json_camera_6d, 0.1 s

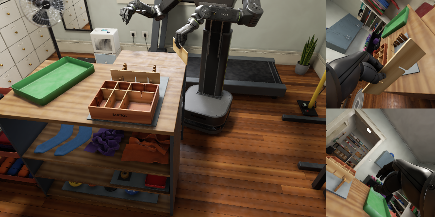R -233 -547 1452, -21 97 -15, -20 -19 -96, 20, tips 12 23 104, 20 55 105, 6 56 105, -9 34 55, -18 33 50. L 89 -328 1224, -9 90 42, 94 -7 34, 0, tips 12 -33 104, 19 -43 105, 5 -44 105, -8 -35 47, -18 -35 43. Base. Camera 1320, -2 -77 -64
{"right": {"position": [-0.233, -0.547, 1.452], "rotation": [0.957, 0.167, -0.237, -0.205, -0.192, -0.960], "gripper": 0.020, "thumb": [0.012, 0.023, 0.104], "index": [0.020, 0.055, 0.105], "middle": [0.006, 0.056, 0.105], "ring": [-0.009, 0.034, 0.055], "little": [-0.018, 0.033, 0.050]}, "left": {"position": [0.089, -0.328, 1.224], "rotation": [-0.337, -0.428, 0.839, 0.937, -0.067, 0.342], "gripper": 0.000, "thumb": [0.012, -0.033, 0.104], "index": [0.019, -0.043, 0.105], "middle": [0.005, -0.044, 0.105], "ring": [-0.008, -0.035, 0.047], "little": [-0.018, -0.035, 0.043]}, "base": [0.000, 0.000, 0.000]}

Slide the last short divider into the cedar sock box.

{"right": {"position": [-0.227, -0.546, 1.447], "rotation": [0.957, 0.172, -0.234, -0.201, -0.190, -0.961], "gripper": 0.020, "thumb": [0.012, 0.023, 0.104], "index": [0.020, 0.055, 0.105], "middle": [0.006, 0.056, 0.105], "ring": [-0.009, 0.034, 0.055], "little": [-0.018, 0.032, 0.051]}, "left": {"position": [0.096, -0.324, 1.221], "rotation": [-0.339, -0.432, 0.836, 0.936, -0.065, 0.346], "gripper": 0.000, "thumb": [0.017, -0.061, 0.088], "index": [0.015, -0.026, 0.097], "middle": [0.004, -0.030, 0.096], "ring": [-0.008, -0.035, 0.047], "little": [-0.018, -0.035, 0.043]}, "base": [0.011, 0.041, -0.017]}
